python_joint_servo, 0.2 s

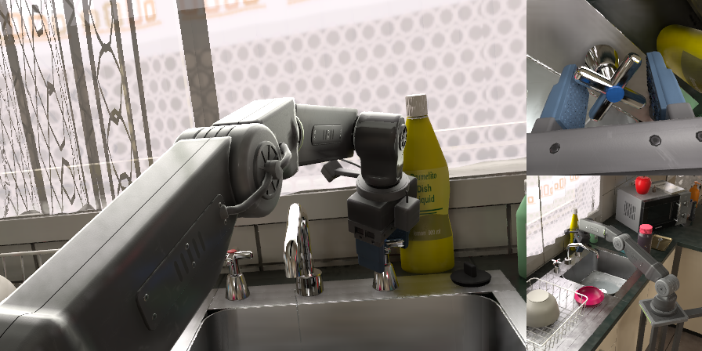R joints -27 66 32 9 64 -74, 616 288 961, 21 26 -94, 96 11 25, 55. Camera 17 -252 1235, 59 79 -18, 78 -61 -12
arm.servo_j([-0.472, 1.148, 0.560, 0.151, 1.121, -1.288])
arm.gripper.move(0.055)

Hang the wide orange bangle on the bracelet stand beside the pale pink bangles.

arm.servo_j([-0.468, 1.184, 0.492, 0.175, 1.164, -1.250])
arm.gripper.move(0.049)
